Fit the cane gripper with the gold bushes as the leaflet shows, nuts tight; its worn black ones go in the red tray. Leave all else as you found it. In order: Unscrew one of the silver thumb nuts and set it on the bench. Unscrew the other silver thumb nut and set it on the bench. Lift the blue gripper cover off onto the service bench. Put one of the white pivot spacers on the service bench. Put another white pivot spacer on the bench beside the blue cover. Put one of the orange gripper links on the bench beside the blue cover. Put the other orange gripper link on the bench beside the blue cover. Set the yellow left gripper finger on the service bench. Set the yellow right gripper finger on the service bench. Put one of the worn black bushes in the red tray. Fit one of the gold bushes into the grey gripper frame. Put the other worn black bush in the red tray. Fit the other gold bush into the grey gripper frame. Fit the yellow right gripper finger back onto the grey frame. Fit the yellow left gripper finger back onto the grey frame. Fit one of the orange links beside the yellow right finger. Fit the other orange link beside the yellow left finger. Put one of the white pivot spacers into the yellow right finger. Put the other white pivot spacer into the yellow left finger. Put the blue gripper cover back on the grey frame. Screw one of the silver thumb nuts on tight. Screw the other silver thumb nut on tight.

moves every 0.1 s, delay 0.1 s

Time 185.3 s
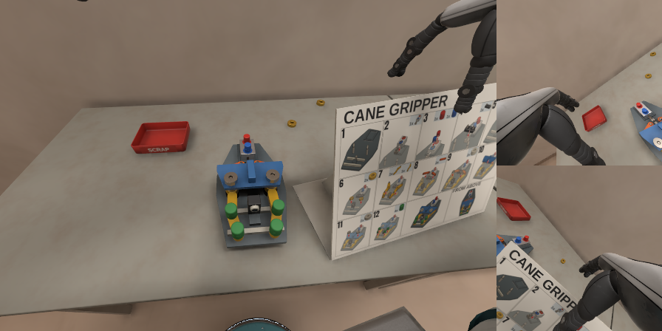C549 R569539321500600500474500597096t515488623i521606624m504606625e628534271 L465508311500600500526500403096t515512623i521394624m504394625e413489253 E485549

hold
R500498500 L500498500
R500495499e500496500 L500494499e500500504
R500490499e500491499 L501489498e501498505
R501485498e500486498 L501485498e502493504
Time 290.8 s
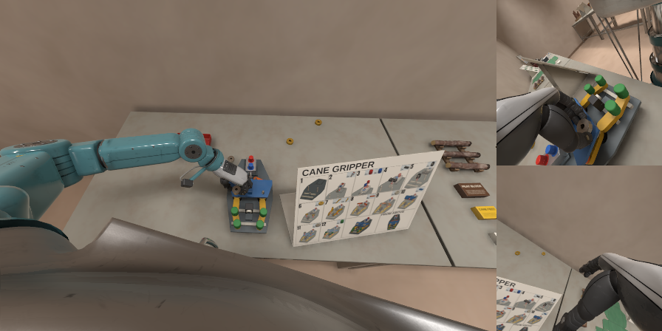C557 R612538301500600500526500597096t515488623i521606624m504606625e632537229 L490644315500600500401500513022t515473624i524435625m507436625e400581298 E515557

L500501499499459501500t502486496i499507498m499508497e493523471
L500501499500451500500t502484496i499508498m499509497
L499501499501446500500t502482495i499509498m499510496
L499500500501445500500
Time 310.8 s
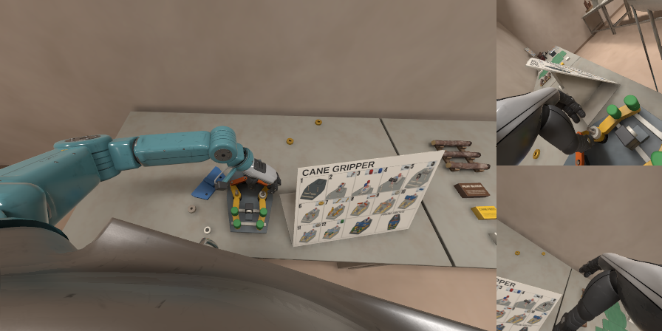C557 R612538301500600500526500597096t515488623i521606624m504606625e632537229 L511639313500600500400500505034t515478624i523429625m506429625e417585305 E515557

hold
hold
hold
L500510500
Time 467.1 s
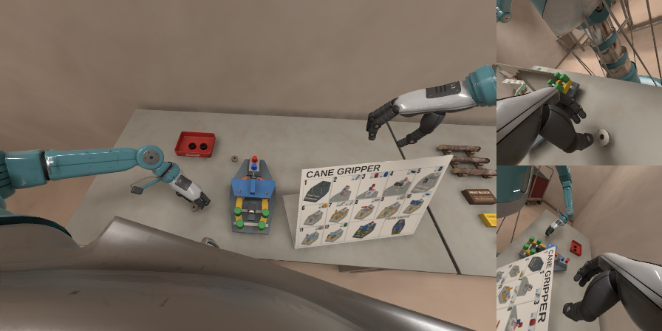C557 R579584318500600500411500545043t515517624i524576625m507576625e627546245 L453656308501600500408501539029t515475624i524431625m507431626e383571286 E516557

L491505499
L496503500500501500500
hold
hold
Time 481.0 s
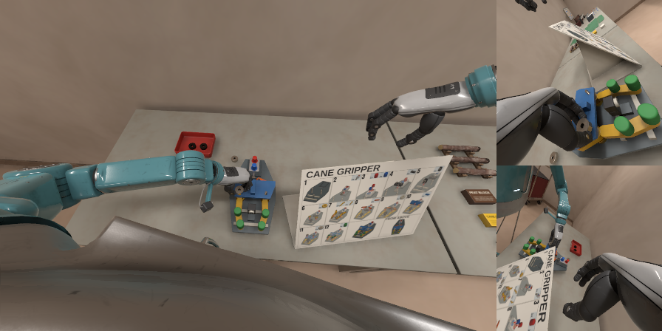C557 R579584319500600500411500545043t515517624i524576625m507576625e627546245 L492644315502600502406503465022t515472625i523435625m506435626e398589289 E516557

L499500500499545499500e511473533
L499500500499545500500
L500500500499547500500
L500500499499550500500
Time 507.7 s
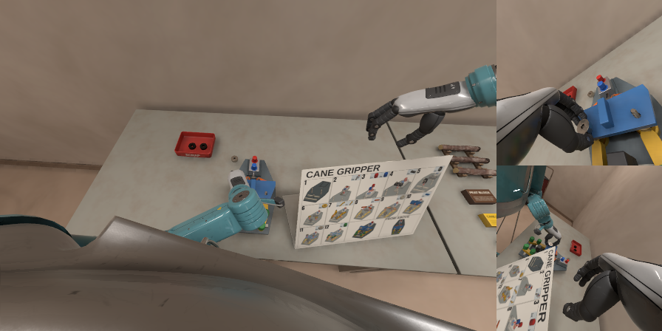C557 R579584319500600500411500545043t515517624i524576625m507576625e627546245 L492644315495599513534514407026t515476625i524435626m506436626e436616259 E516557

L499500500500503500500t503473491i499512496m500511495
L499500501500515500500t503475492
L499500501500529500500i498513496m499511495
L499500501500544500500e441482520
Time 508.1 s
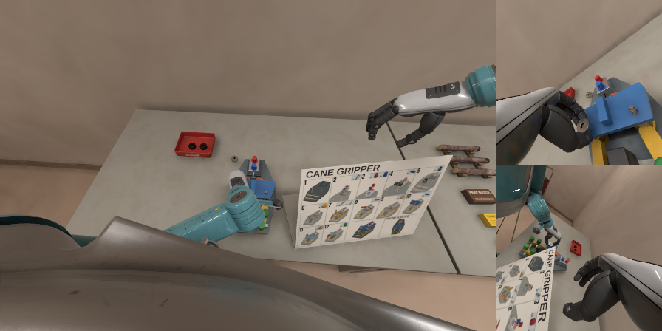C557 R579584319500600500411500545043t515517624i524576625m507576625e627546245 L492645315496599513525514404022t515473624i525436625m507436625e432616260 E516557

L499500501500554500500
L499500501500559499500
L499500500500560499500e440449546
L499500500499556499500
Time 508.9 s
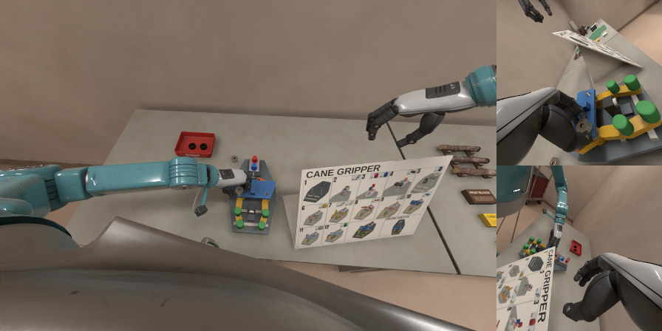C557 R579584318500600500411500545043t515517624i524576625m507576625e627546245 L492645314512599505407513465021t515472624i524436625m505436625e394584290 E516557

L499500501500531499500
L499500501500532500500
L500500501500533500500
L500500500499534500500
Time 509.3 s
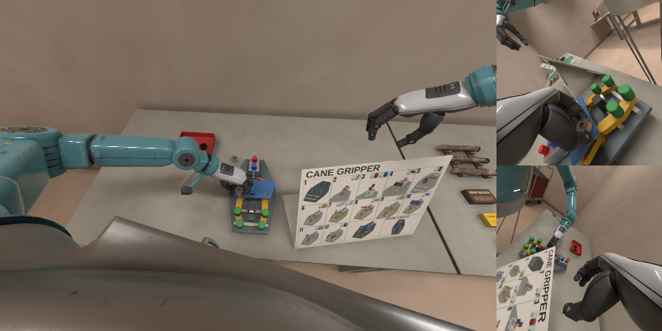C557 R579584319500600500411500545043t515517624i524576625m507576625e627546245 L492645315513599499401513511021t515472624i525435625m505436625e398574302 E516557

L500500500499539500500
L501500500500548500500
L501500500500554499500
L501500500499553499500e555501521
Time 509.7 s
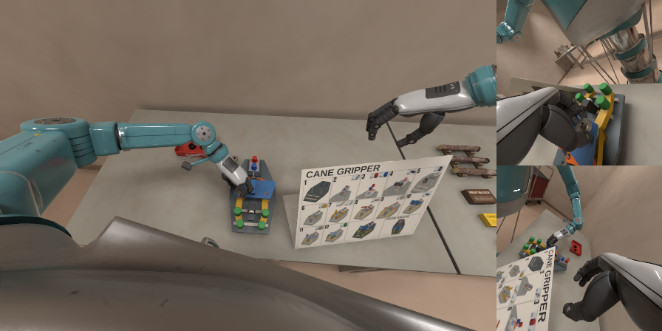C557 R579584319500600500411500545043t515517624i524576625m507576625e627546245 L492645315511599492418513555021t515472624i525435625m505435625e411576309 E516557

L500500499500546500500t501477492m501511496
L500500499500535501500
L500500499500527501500
L499500499500523500500
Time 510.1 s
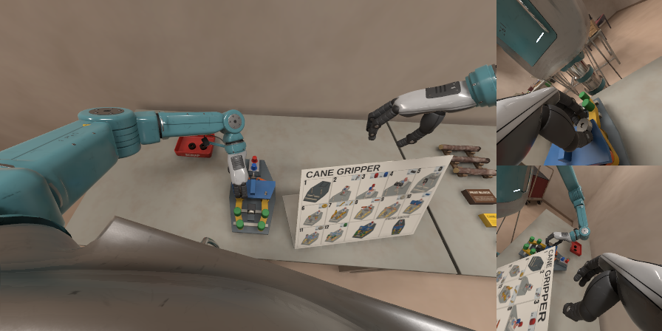C557 R579584318500600500411500545043t515517624i524576625m507576625e627546245 L492645315504599486473514595022t516472624i524435625m506436625e431576316 E516557

L499500499500522500500
L499500499500521500500t498476492
L498500499501522501500
L498500500501522501500e520494502
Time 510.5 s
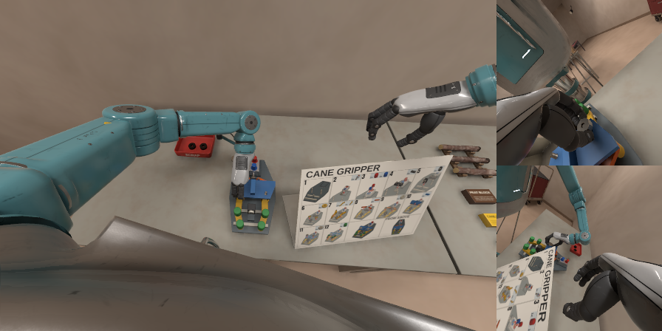C557 R579584318500600500411500545043t515517624i524576625m507576625e627546245 L492645315499599485509515598022t519472624i524435625m506436625e441576317 E516557

L499500500500522500500
L499500500500522500500t496476492m500509496
L498500500501519500500
Lt494476491
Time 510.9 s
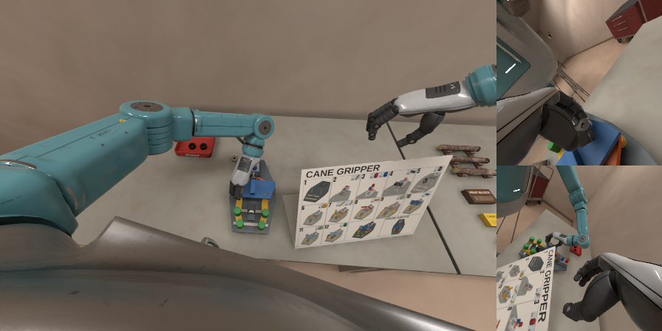C557 R579584319500600500411500545043t515517624i524576625m507576625e627546245 L492645315495599486535514592021t519472624i524435625m506437625e449574317 E516557

L499500500500504501500
hold
Lt493476491i498512496
hold
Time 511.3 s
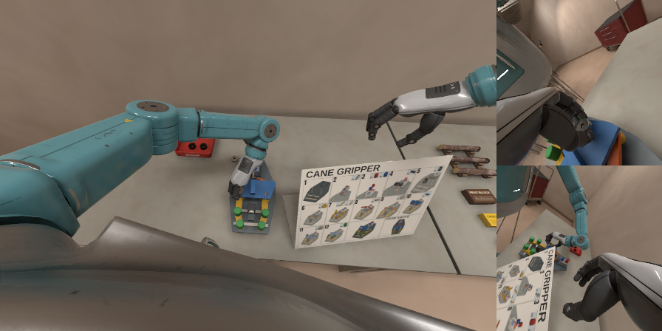C557 R579584319500600500411500545043t515517624i524576625m507576625e627546245 L492645315493599487547514587021t519472624i524436625m506436625e451574317 E516557

L499500500500508500500
L499500500500517500500t492476492
L499500500500516500500
hold
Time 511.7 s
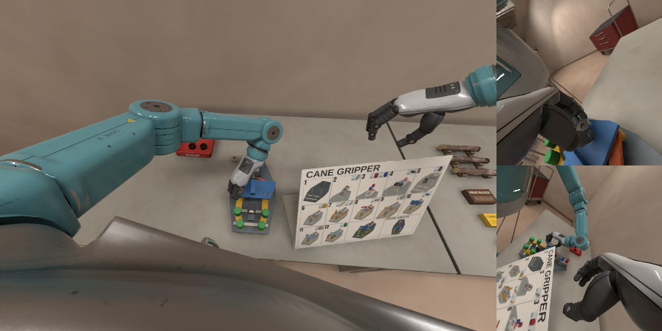C557 R579584319500600500411500545043t515517624i524576625m507576625e627546245 L492645315492599488553515583021t519472624i524436625m506436625e453574317 E516557

Lt491477492i498510497m500511496
hold
hold
L501500498500510499500
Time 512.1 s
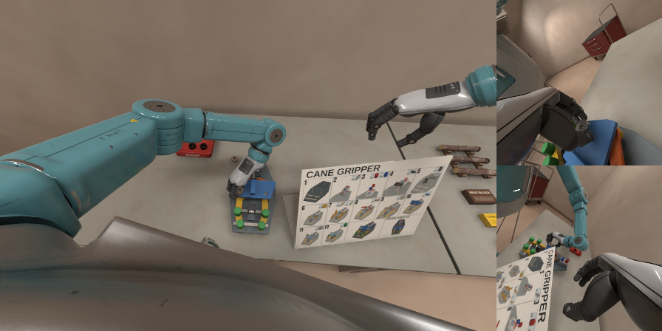C557 R579584318500600500411500545043t515517624i524576625m507576625e627546245 L492645315491599489561515578021t518472624i524437625m506435625e454574317 E516557

L501500498500518499500
L502500498500515500500
Lt490477491i499508497m500512495
hold
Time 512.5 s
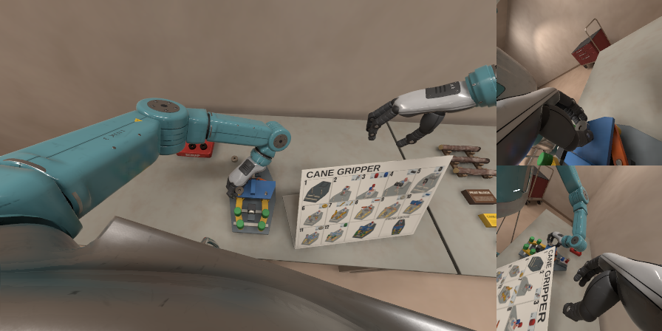C557 R579584318500600500411500545043t515517624i524576625m507576625e627546245 L491645315489599491573514567020t518471624i524439625m507435626e456573317 E516557

hold
L503500496499511499500e506496500
L503500496499519499500e509495500
L503500496499515499500e507497500
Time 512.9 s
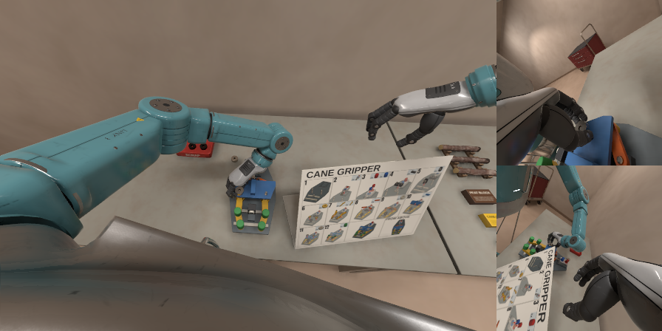C557 R579584318500600500411500545043t515517624i524576625m507576625e628546245 L491645316488599492579514559019t518471624i524440624m507434626e458572317 E516557

L503500495t489478492i499504499m499513494
hold
hold
Lt494489497i500502500m500507498
L503500495500500500500t500501500i500500499m501500500
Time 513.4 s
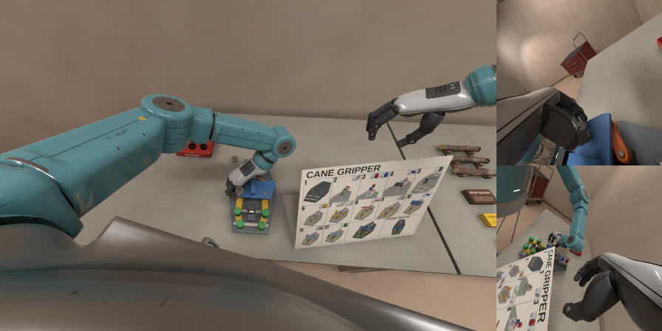C557 R579584318500600500411500545043t515517624i524576625m507576625e627546245 L491645316488599493584514552018t519470624i524440624m506434626e459571317 E516557

L502500495i500499500m501499500
L502498496t498502500i500499500m500498500
L502490497t497502500i500498500m500498500e499491504
L501481499500498499500t497501500i500498500m500497500e497483508
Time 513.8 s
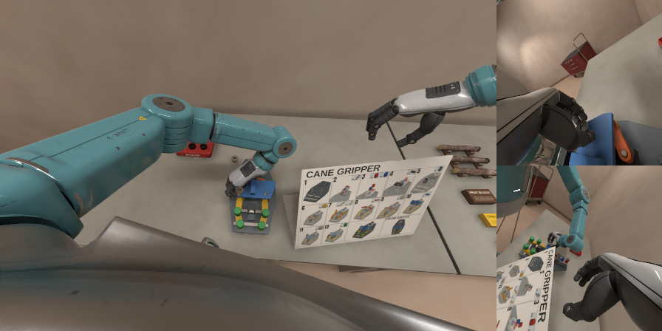C557 R579584318500600500411500545043t515517624i524576625m507576625e627546245 L492644315488599493584514552024t520474624i524437625m506432626e459571317 E516557

L499479506500489499500t497505499i500492500m500495499e491483508
L497484514500477499500t497505500e486490506
L496492522501463499500i500494501m500497500e480498504
L495499527502454499500e476502503
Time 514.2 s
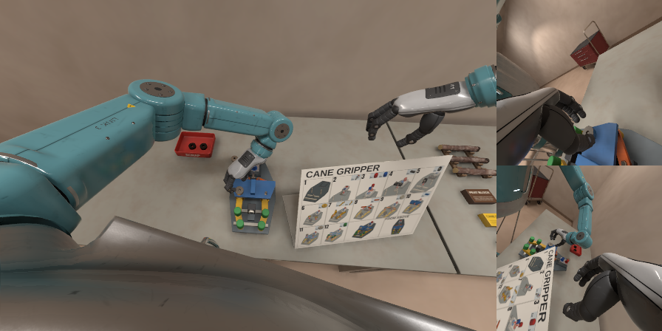C557 R579584319500600500411500545043t515517624i524576625m507576625e627547245 L491637319491599491570513570035t517478624i524430625m506428625e456566320 E516557

L494503529502450499500t499500500i499498500e473504502
L494506529502448499500t499500500e470505500
L494509529503448499500i500499500e468509498
L494511529503449500500
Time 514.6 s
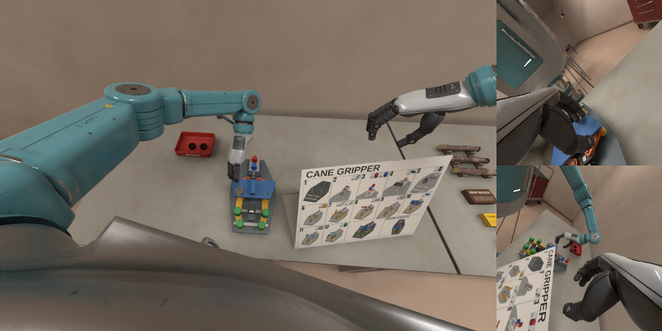C557 R579584318500600500411500545043t515517624i524576625m507576625e627546245 L490637329498599490514510599037t516479624i524428625m506427626e445567321 E516557

L494514528503449501500
L495516528503449501500
L495517528502450501500e466507491
L495518528502450501500e468506491
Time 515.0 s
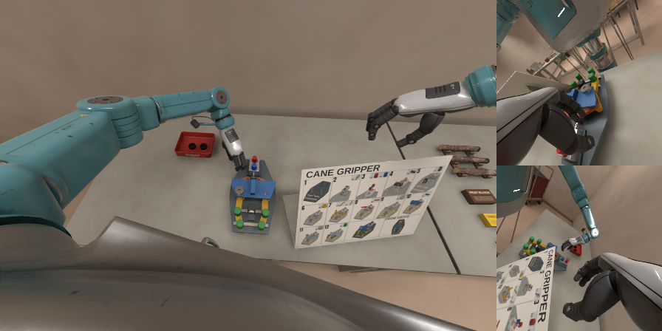C557 R579584319500600500411500545043t515517624i524576625m507576625e627546245 L487644343503600495435506576037t515479624i524427625m506427626e431571318 E516557

L496518528502450502500e471505490
L496518527502450502500e474504490
L497519526502452502500e481503492
L497519523502457501500e488501495
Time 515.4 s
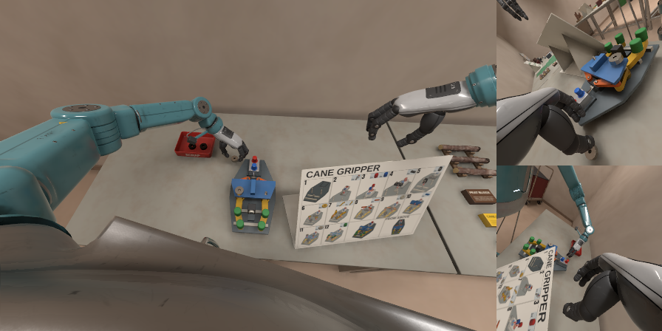C557 R579584319500600500411500545043t515517624i524576625m507576625e627546245 L485651354502600498402502522037t515479624i524427625m506427626e420573315 E516557

L498516518501467501500
L499512512501477500500
L501509507501486500500
L501505503501492500500
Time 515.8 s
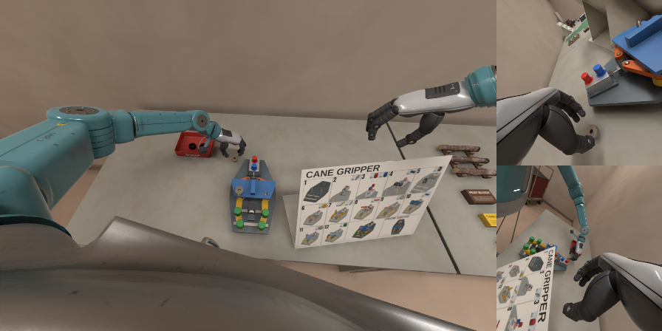C557 R579584319500600500411500545043t515517624i524576625m507576625e627547245 L484658362501600499405500469037t515479624i524427625m506427626e417574313 E516557

L501502501
L500501501
hold
hold
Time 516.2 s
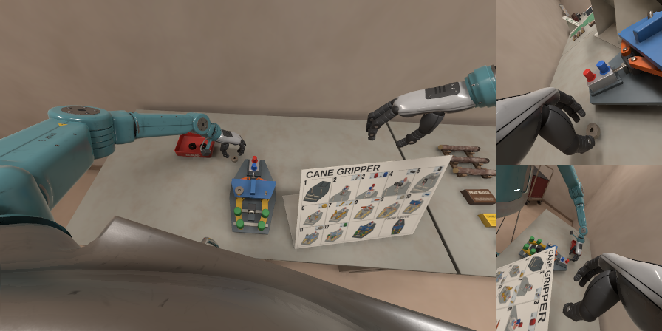C557 R579584319500600500411500545043t515517624i524576625m507576625e627547245 L484659363500600500407500464037t515479624i524427625m506427626e418574314 E516557

hold
L501507499500500501500t500501500i500499500m500499500
L501515500
L501518500
L500516500t500501500
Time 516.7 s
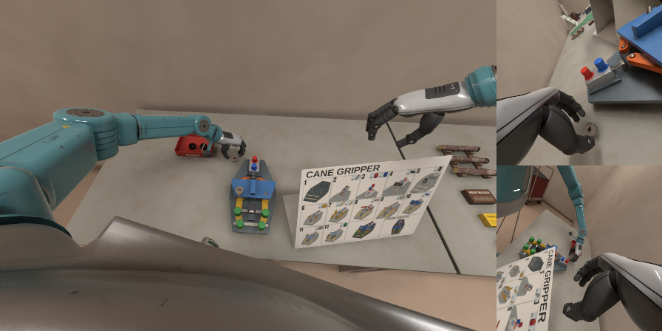C557 R579584319500600500411500545043t515517624i524576625m507576625e627547245 L484662363500600500406500465039t515480624i524426625m506426626e419576313 E516557

L500512500
L500508500
hold
hold
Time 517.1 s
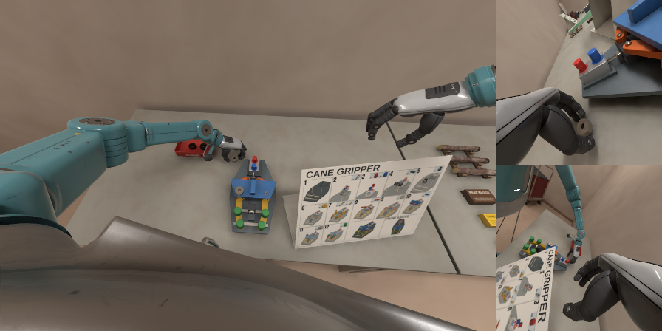C557 R579584319500600500411500545043t515517624i524576625m507576625e627547245 L485667363500600500406500465039t515481624i524426625m506426626e422580312 E516557

hold
Lt500497500i500503500m500503500
Lt500495500i500505500m500506500
Lt500495500
Lt500496500i500505500m500506500
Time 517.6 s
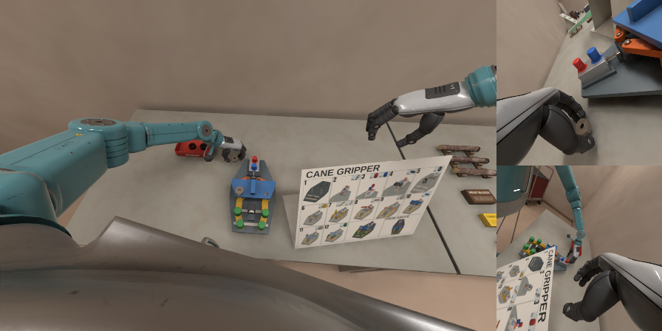C557 R579584319500600500411500545043t515517624i524576625m507576625e627547245 L485667363500600500406500465035t515478624i524429625m506429626e422580312 E516557

Lt500496500i500505500m500506500
Lt500496500i500505500m500506500
L500501500t500501500i500505500m500501499
Lt500497499i499501499m500503498
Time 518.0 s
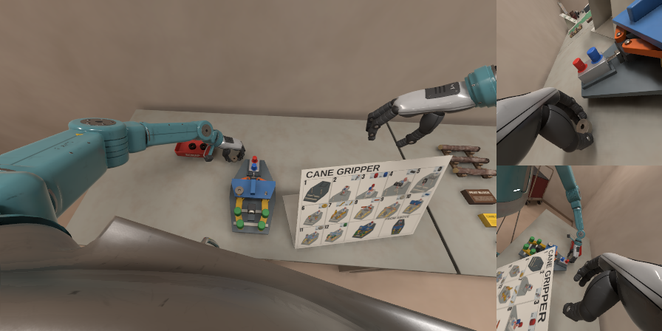C557 R579584319500600500411500545043t515517624i524576625m507576625e627547245 L485667363500600500406500465025t515475625i524434625m506435626e422580312 E516557

Lt501489497i499504498m500506497
Lt501484496i499505498m500507498
L500498500
L500491500
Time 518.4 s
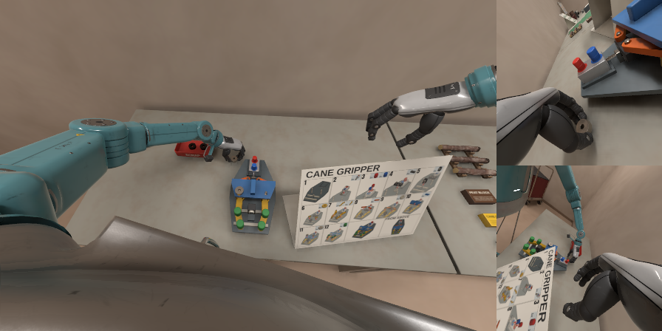C557 R579584319500600500411500545043t515517624i524576625m507576625e627547245 L485668363500600500406500465023t516474624i524436625m507435625e423580312 E516557

L500482501t501487497i499506499m499508497
L500479500
L500480500t501486496e490483506
L500485500t501484496i499507498m500509497
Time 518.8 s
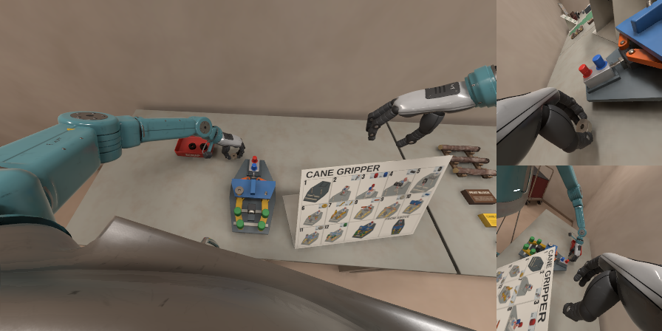C557 R579584319500600500411500545043t515517624i524576625m507576625e627547245 L484662363499600500407500465023t515473624i524436625m506435625e419576313 E516557

L500490500t501482495i499508498
L500495499t501481494i498509497m500510496
hold
hold
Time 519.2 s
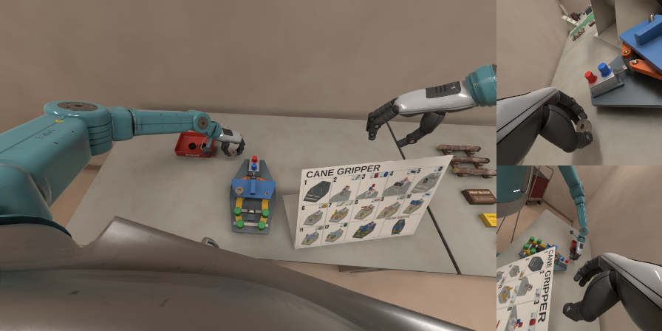C557 R579584318500600500411500545043t515517624i524576625m507576625e627546245 L485657363500600500406500465022t515473624i524436625m506435626e417572314 E516557

hold
hold
L501500500e499509495
Le498514492
Le498515491
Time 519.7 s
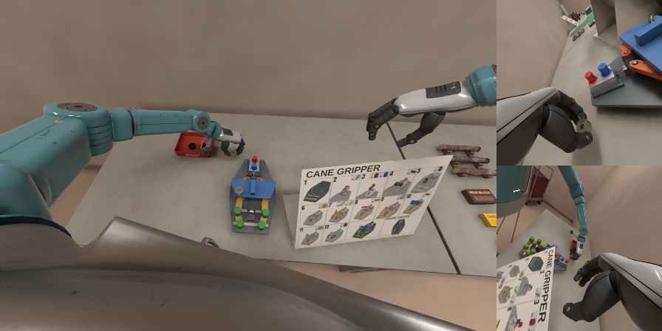C557 R579584318500600500411500545043t515517624i524576625m507576625e627546245 L485657363500600500406500465022t515473624i524436625m506435625e417573314 E516557

Le499514491
Le500515491
hold
hold
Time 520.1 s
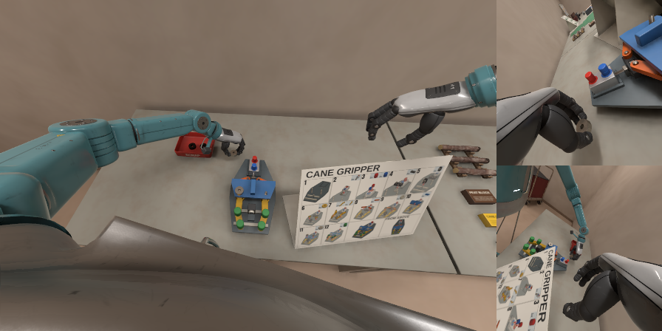C557 R579584319500600500411500545043t515517624i524576625m507576625e627546245 L485657363500600500406500465022t515473624i524436625m506435625e416579310 E516557

L500499501
hold
hold
L501498499500499500500
L503493495500497500500
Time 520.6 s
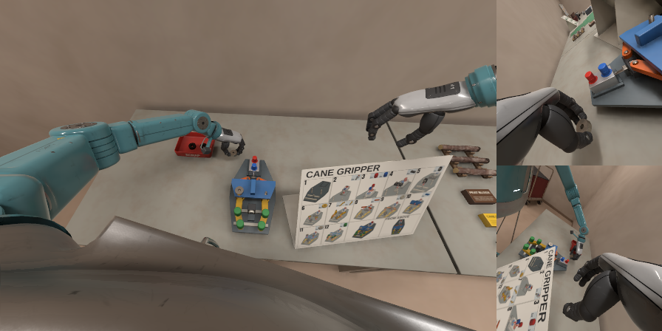C557 R579584319500600500411500545043t515517624i524576625m507576625e627546245 L485657363500600500407500464022t515473624i524436625m506435625e416580309 E516557

L506485489500493500500
L510474481499488500500e482492496
L516466474499484500500
L520467467500479500500
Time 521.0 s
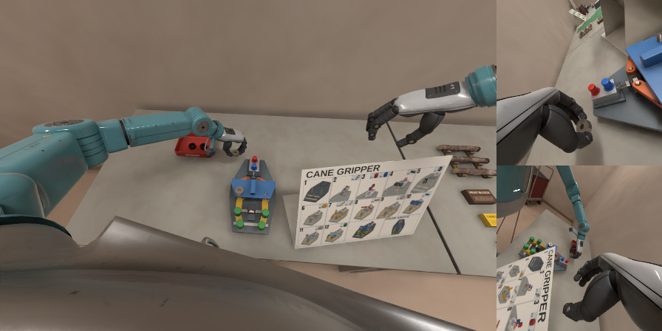C557 R579584319500600500411500545043t515517624i524576625m507576625e627547245 L488649357499600500412499453022t515473624i524436625m506435625e412577309 E516557

L523473462500475500500
L524479461500474500500
L525483461500474500500
L525485461500474500500
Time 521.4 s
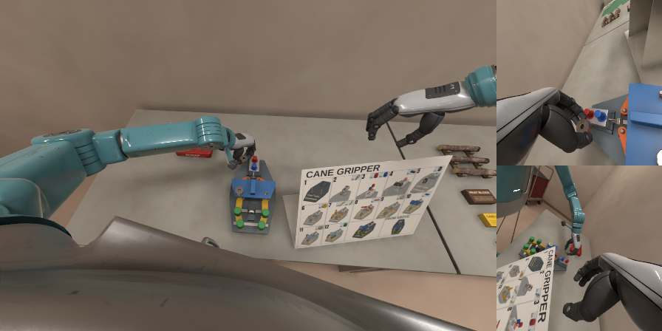C557 R579584319500600500411500545043t515517624i524576625m507576625e627547245 L496639343499600500430499429022t515473624i524436625m506435625e410581305 E516557

L524487462500474500500
L523491463500475500500
L522495463500476500500
L521500464500477500500
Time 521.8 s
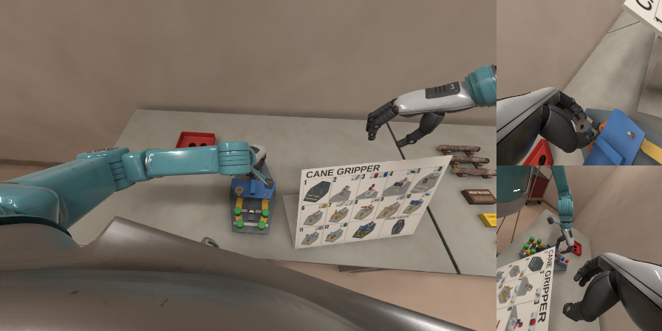C557 R579584319500600500411500545043t515517624i524576625m507576625e627546245 L507633326500600500465500406022t515473624i524436625m506435625e423592303 E516557

L520504467500480501500
L515510477500486501500
L509514487500492501500e517508492
L503514494500496500500e506504496
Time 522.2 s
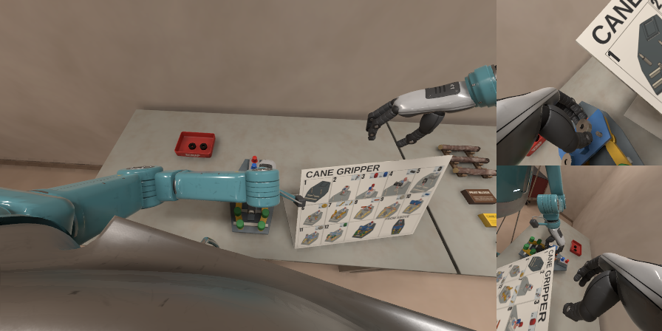C557 R579584319500600500411500545043t515517624i524576625m507576625e627546245 L514636314500600500490500401022t515473624i524436625m506435625e438601297 E516557

L501510498
hold
hold
L500500500
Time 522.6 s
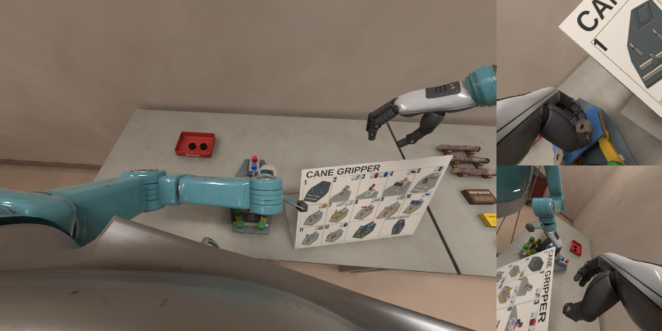C557 R579584319500600500411500545043t515517624i524576625m507576625e627546245 L514639313500600500492500400022t515473624i524436625m506435625e440602295 E516557

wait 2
L501503500
L501506501
L501508500
L500508500
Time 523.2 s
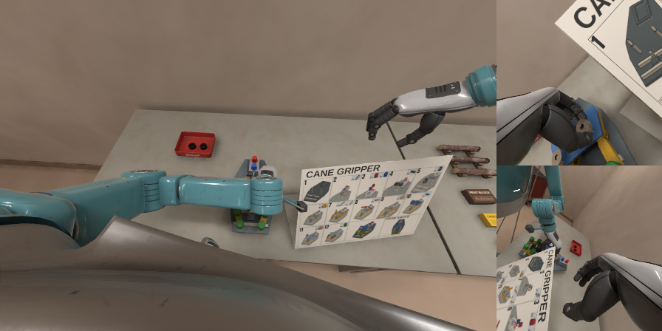C557 R579584319500600500411500545043t515517624i524576625m507576625e627546245 L515640313500600500492500400022t515473624i524436625m506435625e440602295 E516557

L500507500
L500506500
hold
L500501500
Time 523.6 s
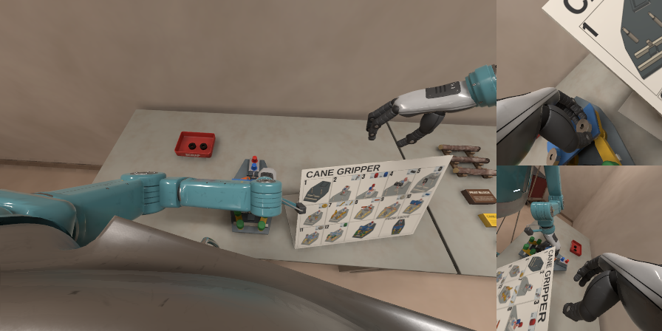C557 R579584319500600500411500545043t515517624i524576625m507576625e627546245 L515643313500600500492500400022t515473624i524436625m506435625e440603294 E516557

hold
hold
L500501500499513500500
L500501500499527500500
L500501499500541500500e466478520
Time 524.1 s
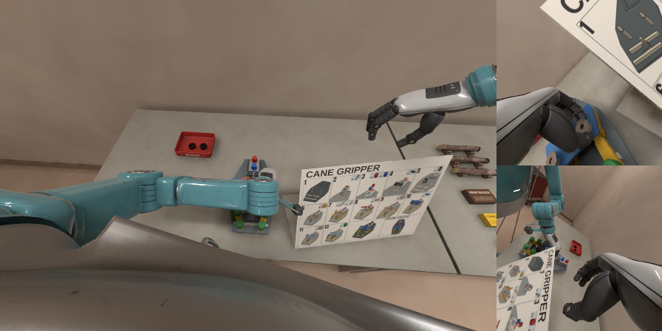C557 R579584319500600500411500545043t515517624i524576625m507576625e627546245 L515644313500600500480500402022t515473624i523436625m506436625e438602295 E516557

L500501499500550500500
L499501499499555500500t500482495i499508498
L499501498499556500500e473461526
L499501498499554500500
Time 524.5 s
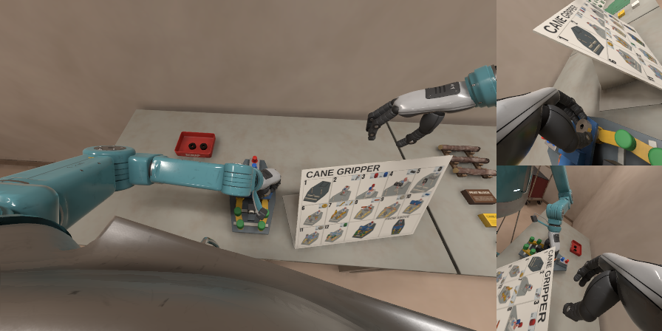C557 R579584319500600500411500545043t515517624i524576625m507576625e627547245 L515644313499600500427500432022t515473624i524436625m506436625e424591304 E516557

L498501498499552500500
L498501499499547499500
L498501500499540499500
L498501500499537500500
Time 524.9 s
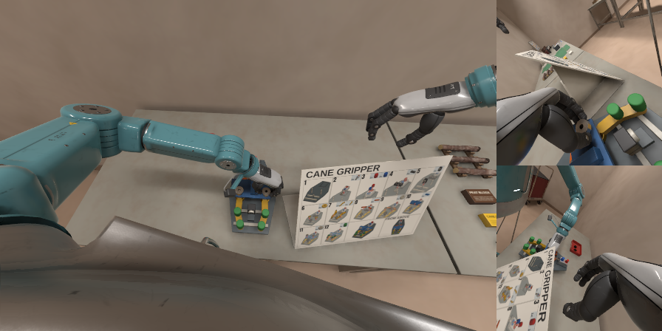C557 R579584319500600500411500545043t515517624i524576625m507576625e627546245 L514644313500600500400500507022t514473624i524436625m506435625e422574315 E516557

L498501501500538501500
L499501501500540501500e522508501
L499501500499542500500
L498501500499548500500
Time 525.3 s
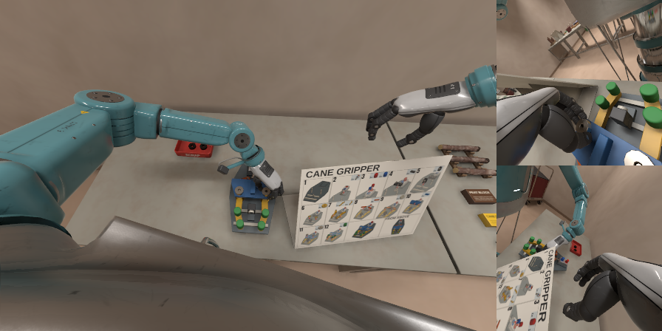C557 R579584319500600500411500545043t515517624i524576625m507576625e627546245 L514644313500600501415499553022t515472624i524436625m506435625e430570319 E516557

L499501500500554501500
L499501500500557501500
L499501500500557500500t503482495
L499501500501556500500e554493494
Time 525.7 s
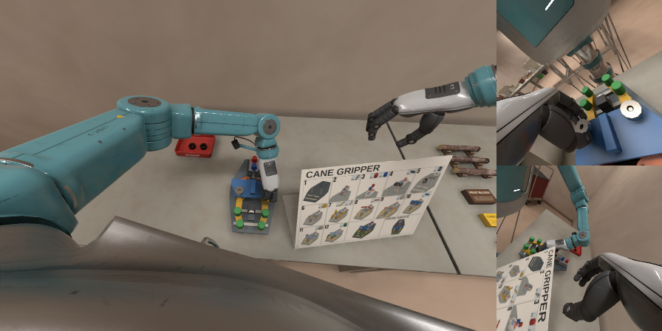C557 R579584319500600500411500545043t515517624i524576625m507576625e627546245 L514644313501600499483501599022t514473624i524436625m506435625e448572318 E516557

L499501500501554501500
L499501501501545501500
L499501501501534501500
L499501501501520501500
